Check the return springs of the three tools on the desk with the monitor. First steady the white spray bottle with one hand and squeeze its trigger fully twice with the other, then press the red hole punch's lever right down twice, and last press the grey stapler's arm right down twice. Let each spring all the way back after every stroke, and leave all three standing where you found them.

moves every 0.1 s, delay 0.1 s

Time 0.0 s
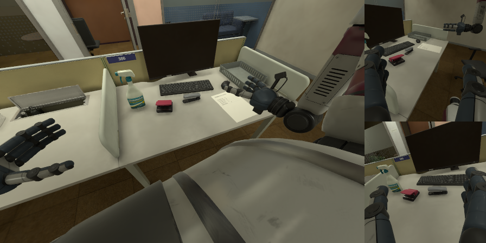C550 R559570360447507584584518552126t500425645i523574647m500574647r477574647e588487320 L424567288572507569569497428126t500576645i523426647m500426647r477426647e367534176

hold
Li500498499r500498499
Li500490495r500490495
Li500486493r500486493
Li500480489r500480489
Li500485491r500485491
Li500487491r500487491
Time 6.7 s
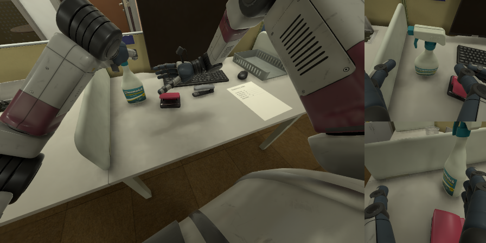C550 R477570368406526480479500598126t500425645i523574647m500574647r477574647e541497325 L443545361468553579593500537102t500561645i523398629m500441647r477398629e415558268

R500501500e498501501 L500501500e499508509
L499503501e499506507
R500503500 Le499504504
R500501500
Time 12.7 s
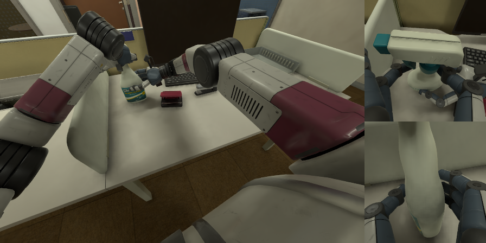C550 R440583382406526479479500598051t500462645i523528646m500531646r477532646e523534327 L439555379472557577594500534036t500526643i523407637m500472645r477407637e420554270

L497497497t500504500m500499499
L497498498t500503500i500498498m500499499r500498498
L498498498t500501499m500502499
Lt500508500i500497498m500497500r500497498
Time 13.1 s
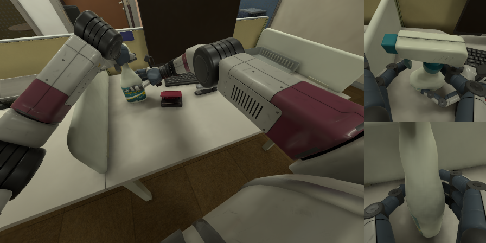C550 R441583382406526480479500598051t500462645i523528646m500531646r477532646e523534327 L437554378472557577594500534055t500535645i523403634m500463646r477403634e419554269

Lt500509500i500495496m500496500r500495496
Lt500509500i500495496m500495500r500495496
Lt500505500m500497500
Lt500501500i500498498m500499500r500498498
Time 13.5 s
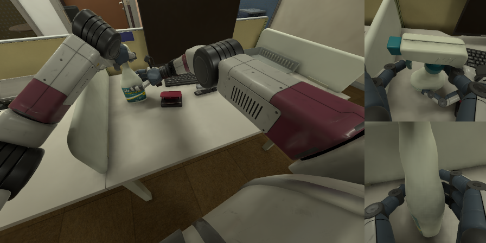C549 R441583383406526480479500598051t500462645i523528646m500531646r477532646e523535328 L437554378472556578594500534066t500543645i523400631m500459646r477400631e418554269

Lt500499500
hold
Lt500491500m500508500
L501500501t500488500m500512500
L502500501t500488500m500512500
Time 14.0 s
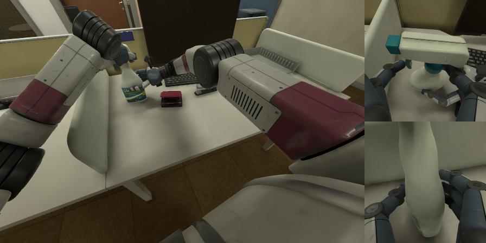C549 R441583382406526479479500598051t500462645i523528646m500531646r477532646e523535328 L437554378472557578594500534066t500543645i523398629m500459646r477398629e418554269

L504500501m500499500
L504500502t500489498i500502502m500521495r500502502
L503500502t500478494i500506505m500541486r500506505
L502500501t500469489m500556474
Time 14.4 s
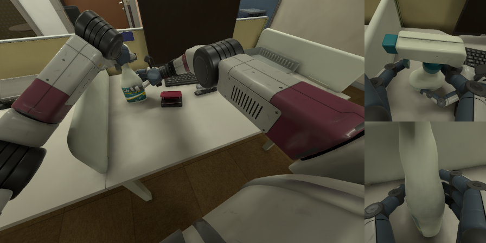C549 R441583382406526480479500598051t500462645i523528646m500531646r477532646e523535328 L438554378472557578594500534055t500534645i523398629m500461647r477398629e419554270

Lt500470489i500506505m500545478r500506505
Lt500465486i500506505m500544477r500506505
Li500507505r500507505
Li500507505r500507505
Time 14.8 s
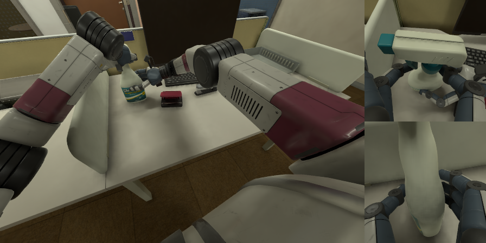C550 R441583382406526479479500598051t500462645i523528646m500531646r477532646e523535327 L438555379472557577594500534037t500530644i523404635m500475645r477404635e419554270

Li500507504m500546475r500507504
Li500507504r500507504
Lt500483495i500502501m500526491r500502501
L499497498t500501500i500496498m500501500r500496498
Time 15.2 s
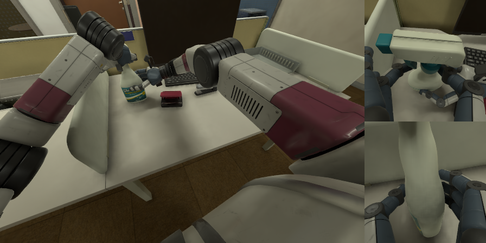C550 R441583382406526479479500598051t500462645i523528646m500531646r477532646e523534327 L438555379472557577594500534036t500528644i523413641m500474645r477413641e420554270

L497497497t500502500i500495497m500499500r500495497
L497498497t500502500m500498500
L498498498t500500499m500502499
L499499498t500503499i500496497m500499499r500496497
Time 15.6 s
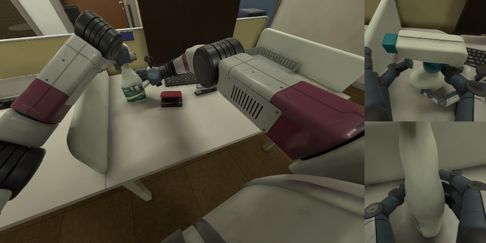C550 R441583382406526480479500598051t500462645i523528646m500531646r477532646e523534327 L437554378472557577594500534052t500535645i523410639m500465647r477410639e419554269

L499499499t500508499i500492494m500495499r500492494
L499500499t500508500i500491493m500494500r500491493
Lt500508500i500492494m500494500r500492494
Lt500503500i500495496m500498500r500495496
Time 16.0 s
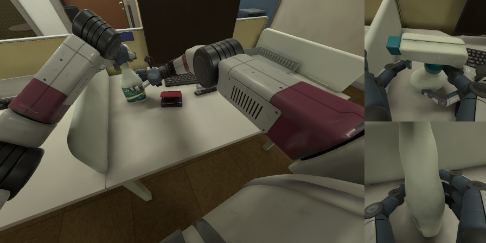C549 R440583382406526480479500598051t500462645i523528646m500531646r477532646e523535328 L437554378472556578594500534064t500542644i523403634m500460646r477403634e418554269

Lt500500501i500497497r500497497
Lt500498500m500501500
Rt500512498i500496500m500494499r500493499 L500499499i500497498r500497498
Rt500504500i500499500m500498500r500498500 L503494492t500499500i500498498r500498498
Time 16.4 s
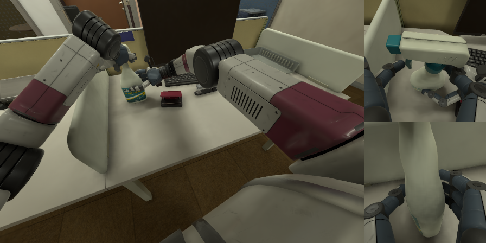C549 R440583382406526479479500598051t500462645i523528646m500531646r477532646e523535328 L437554378472556578594500534069t500544645i523401632m500458646r477401632e418554269

Rt500499500i500501500m500501500r500501500 L506487483i500496496r500496496
Rt500498500i500502500m500502500r500502500 L508483476i500498498r500498498e493501497
R501499501t500497500i500503500m500503500r500503500 L510482472e494501497
R510494503t500496500i500504500m500504500r500504500 L512481466499500500500e491497496
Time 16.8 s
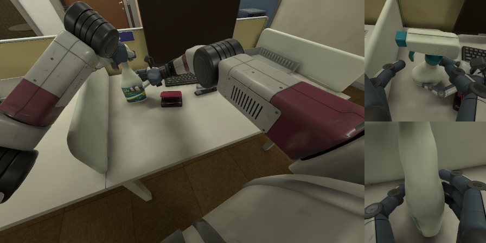C549 R441583382406526479479500598055t500460645i523530646m500532647r477533647e523535328 L439550371472556578594500534068t500544645i523398629m500458646r477398629e416554268

R520486506t500488500i500516500m500514500r500513500 L514479460e485485494
R530480507500501499500t500490500i500516500m500514500r500513500 L514482463499500499500e482476494
R534480506500502498500t500494500 L510487471498500499500e483474494
R537485497500505495500t500499500 L505495485e491483497
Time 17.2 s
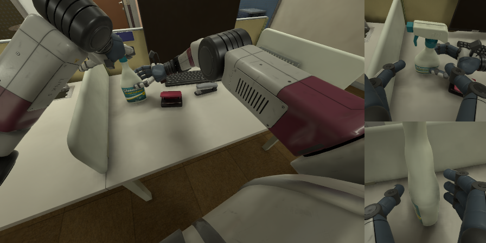C549 R448578385406526480480500598073t500452645i523542647m500543647r477543647e526528329 L445542356472556578594500534068t500543645i523397629m500458646r477397629e409549266

R537489486500509492500 L502498495
R537491476500512490500
R536495471500514488500e509436474
R537497470499514487500e506443470
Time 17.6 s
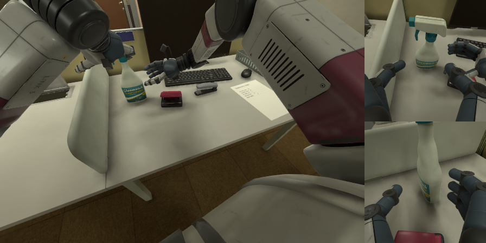C549 R464573380407535492492502600079t500450645i523547646m500547647r477547647e531503324 L446540352473558577594500534068t500543645i523397629m500458646r477397629e407545265

R536497469499514486500e502450466
R536497469499514486500e499456464
R535498469499514487500e489464461
R530500475499512489500e465479459
